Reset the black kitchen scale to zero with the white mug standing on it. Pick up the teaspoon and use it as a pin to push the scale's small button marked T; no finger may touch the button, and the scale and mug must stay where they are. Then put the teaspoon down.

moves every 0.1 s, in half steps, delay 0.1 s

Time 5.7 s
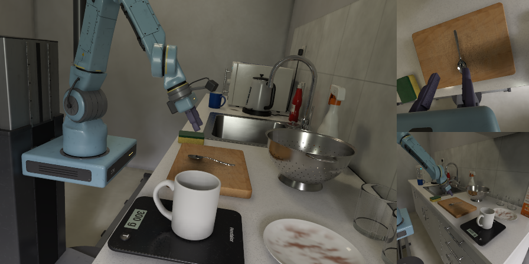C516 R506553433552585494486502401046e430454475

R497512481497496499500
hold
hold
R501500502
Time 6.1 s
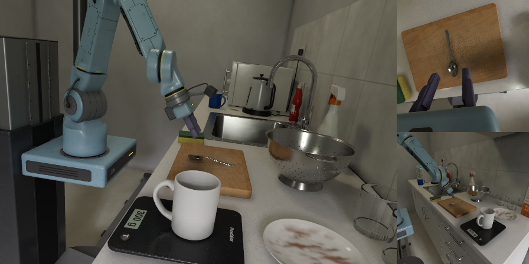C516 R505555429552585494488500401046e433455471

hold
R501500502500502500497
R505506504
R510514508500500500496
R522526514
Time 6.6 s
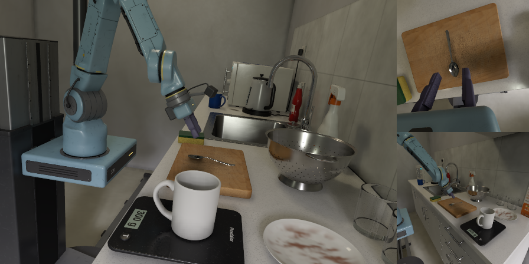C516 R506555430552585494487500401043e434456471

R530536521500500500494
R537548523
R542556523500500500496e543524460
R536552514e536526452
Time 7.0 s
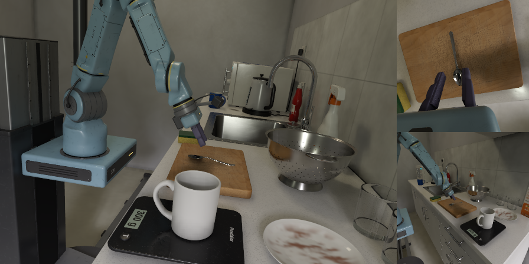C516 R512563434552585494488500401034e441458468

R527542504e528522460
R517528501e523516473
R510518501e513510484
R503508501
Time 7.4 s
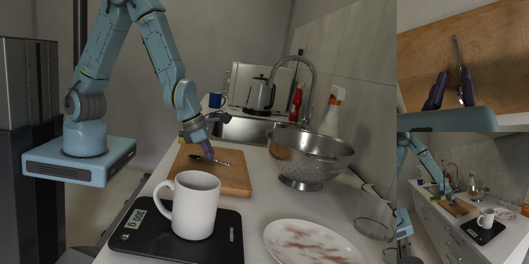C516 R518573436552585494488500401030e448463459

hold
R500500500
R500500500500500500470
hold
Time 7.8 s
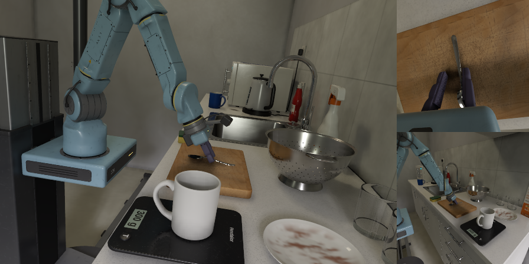C516 R519574436552585494488500401030e448464458

hold
hold
hold
hold
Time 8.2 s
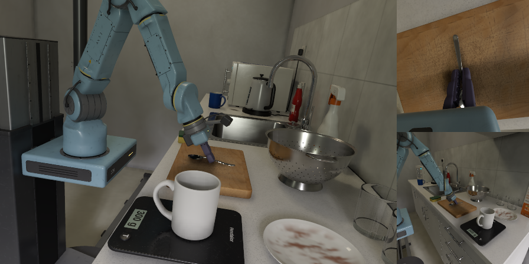C516 R519574436552585494488500401005e448464458

hold
hold
R500486500496498501500
R497472499494496502500
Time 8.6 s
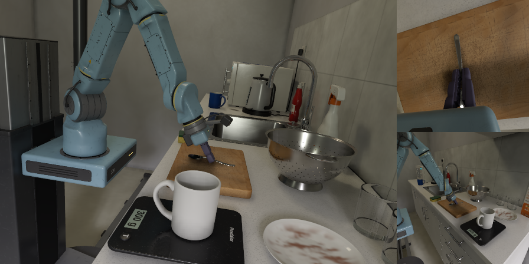C516 R519574436552585494488500401005e448464458

R491462494491492504500
R488460489486486507500
R486458486483484507500
R482456481479482509500
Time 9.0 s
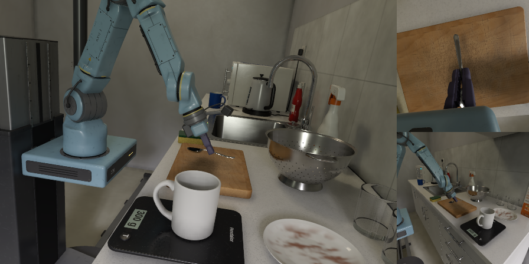C516 R517567434550586491494492400005e445460466

R470460458471472514500
R457464435461462521500
R449470419456454524500
R444476412454450528500
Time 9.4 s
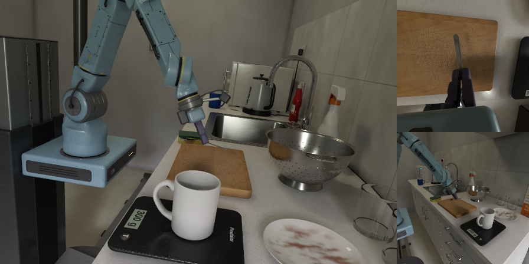C516 R511558425544588482517472406005e441457473

R442478406456448532500
R441478405459444532500
R441480405463444534500
R442482406466444535500
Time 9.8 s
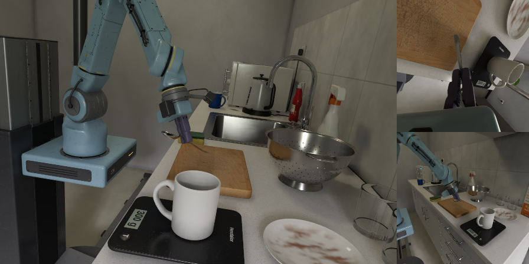C516 R498552405535588469559454434005e438457470

R442482406466442535500
R441484407468442535500
R440484406471440536500
R441486405474440537500
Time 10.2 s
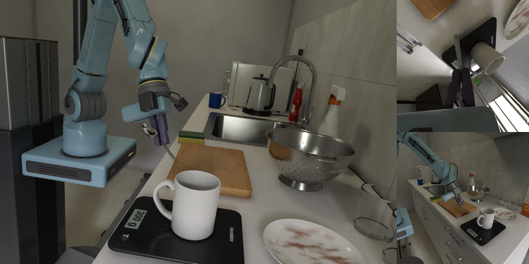C516 R485548385527588460590462478005e435458463

R445490410477444534500
R451496420479448530500
R461498437484460523500
R473500460490474514500
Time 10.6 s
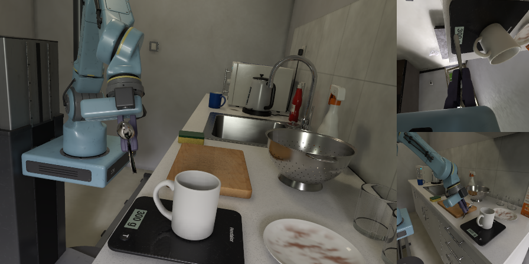C516 R473546365523587456596487524005e431460452

R489500483496486508500
R496500493
hold
hold
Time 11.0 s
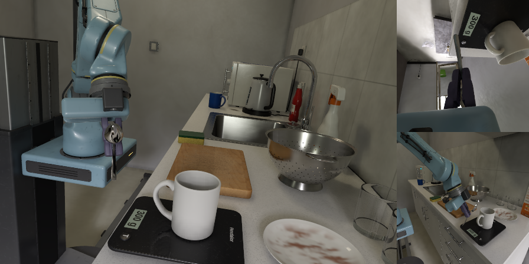C516 R470546360522587455593495537005e429461448

R506506491
R513512479
R523520458
R531528441
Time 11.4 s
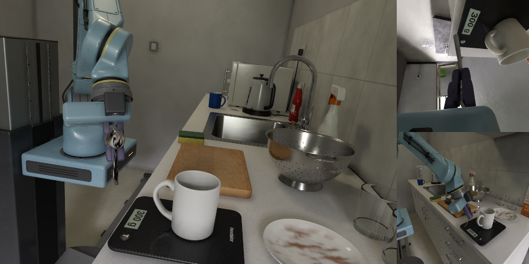C516 R472548357522587455593495537005e430463446

R537536430
R537540430
R525540455
R511540481
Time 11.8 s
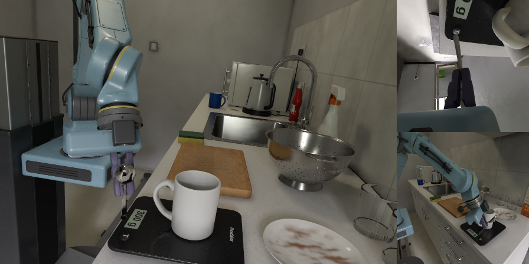C516 R479556342522587456593495537005e437472432

R503532493
R501522497
R498512501
hold
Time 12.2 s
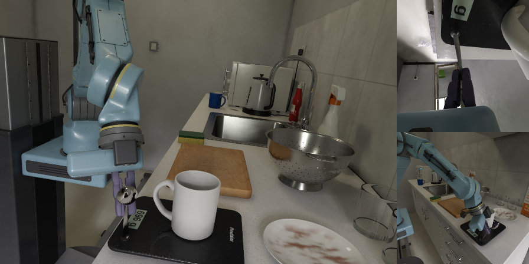C516 R480561340523586455593495537005e439476428

hold
R499496503
R497482507502504499500
R488464522503510493500
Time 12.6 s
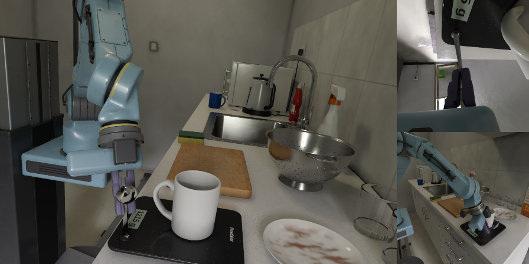C516 R480561341523587455593495536005e439476428

R478454546505518489500
R474468577511530483500
R483490598514540478500
R498502609517548472500
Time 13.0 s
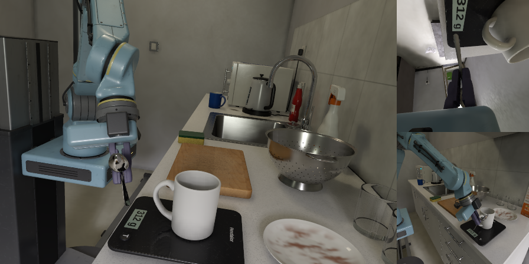C516 R476554353523587456597483519005e436468438

R514506611521552470500
R529508608525552469500
R541510605527552468500
R548510605527554468500
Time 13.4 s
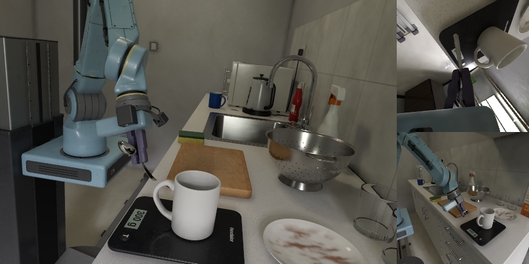C516 R480555377527588460589462477005e436461454

R552510600529552468500
R556512599532552469500
R557512597533550471500
R560512594536550471500
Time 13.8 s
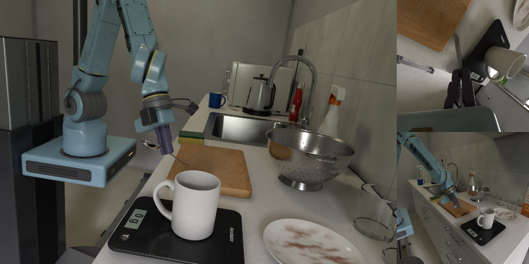C516 R491557399533589467561454436005e439458466

R562512593539550472500
R566512593540548473500
R566514593541548475500e513502513
R566518588543546478500
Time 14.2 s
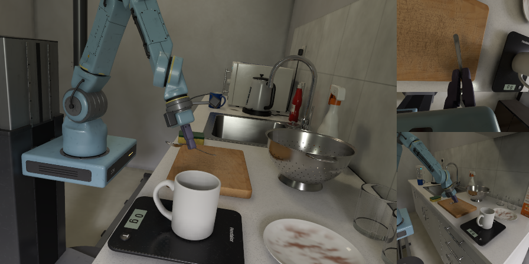C516 R505560420541589479522468408005e442458472

R562524579544542480500
R553542558537534483500
R534558530526522488500
R517552511514512496500
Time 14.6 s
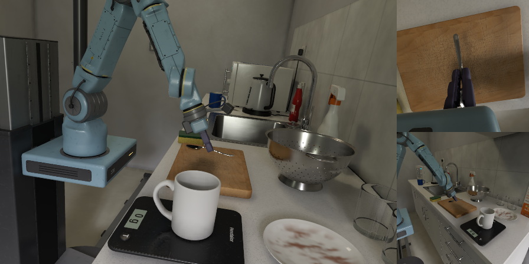C516 R517568435548587492491495401005e448460471

R506534501
R500516500502500499500
hold
hold
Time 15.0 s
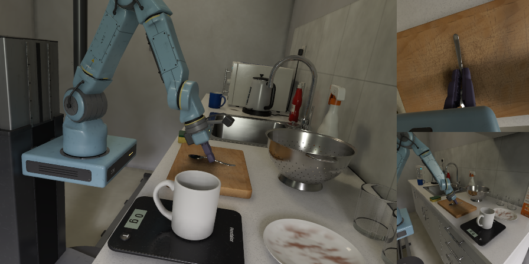C516 R519574436549587494487500401005e452464464

hold
R502500499498500501516
hold
hold
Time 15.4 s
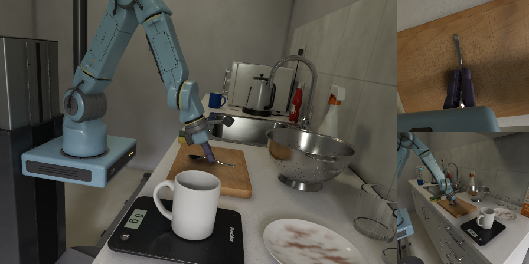C516 R519574436549587493487500401009e452464464

hold
R497498499500500500509
R493490497
R486476497502500499521
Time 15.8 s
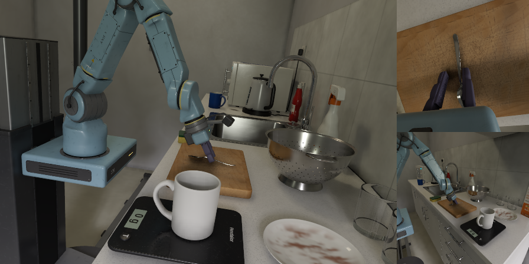C516 R518574436549587493487500401031e452464464

R477450498
R468426499500500500529
R465416502
R465418502500500500514
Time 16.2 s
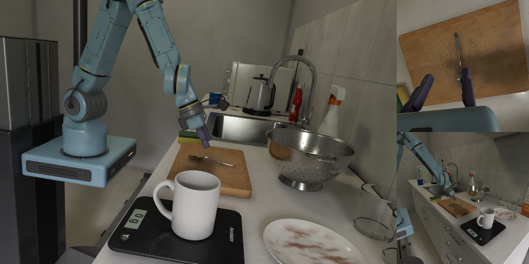C516 R513561435549587494488500401064e444459471

R474440501
R486464500
R496484501
R498496501
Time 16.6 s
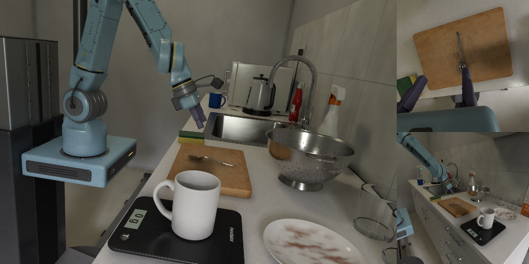C516 R508550435549587494488500401072e432454478

hold
hold
hold
hold
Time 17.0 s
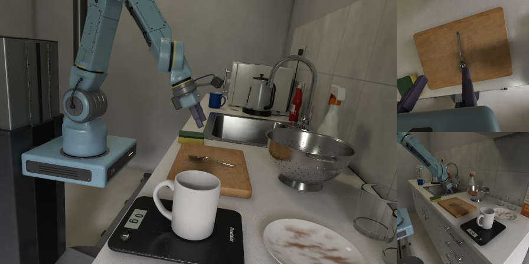C516 R508549435549587494488500401072e432454478

hold
hold
hold
hold
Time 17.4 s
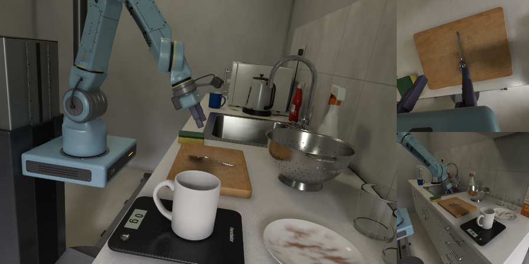C516 R508549435549587494488500401072e432454478

hold
hold
hold
hold
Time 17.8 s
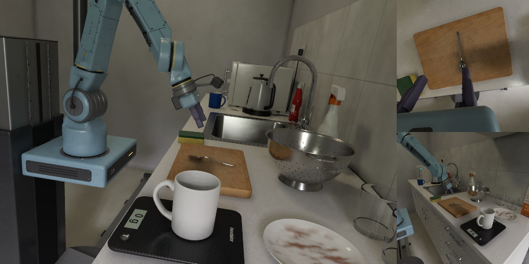C516 R508549435549587494488500401072e432454478

done
